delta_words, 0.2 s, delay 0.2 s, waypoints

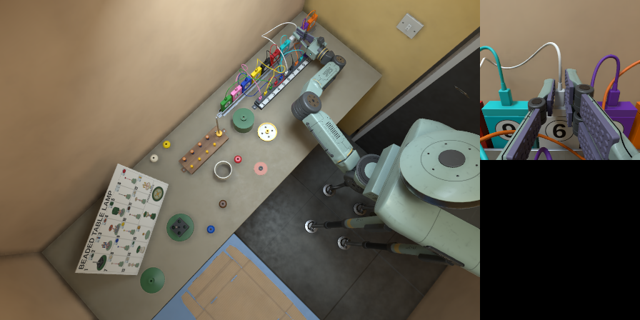R 298 1307 940, -72 1 70, 70 0 72, 12. Base. Camera 1440, 1 97 23, 100 -1 0

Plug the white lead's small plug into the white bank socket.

R up 1 tipnear 1 close 12 B500501500
